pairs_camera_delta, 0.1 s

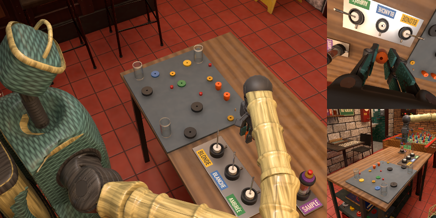R 304 86 1296, 7 63 77, -43 -68 60, 25. Base. Camera 2124, -7 -65 -76

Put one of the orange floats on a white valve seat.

position x=-2 y=+35 z=-44 rotation rx=-0.6 ry=-0.1 rz=+0.1 grip=-8 | base forward=+0 left=+0 turn_left=+0.0
